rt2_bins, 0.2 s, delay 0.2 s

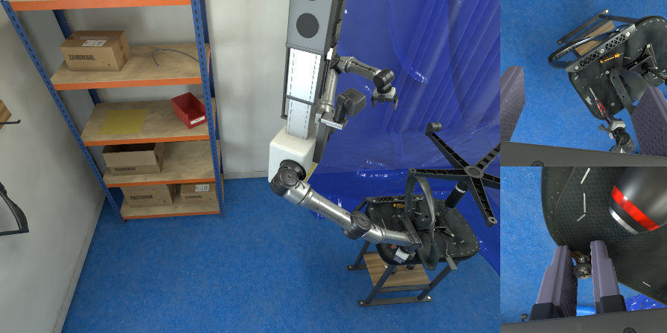R 637 -28 97, 0 0 -100, 18 98 0, 16. L 283 451 640, 25 22 -94, 97 -9 24, 94. Base. Camera 385 -1086 1585, -37 60 -72, 86 51 -1

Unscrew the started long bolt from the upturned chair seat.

0 128 128 128 128 128 155 170 128 128 128 128 128 128 0 128 128 128
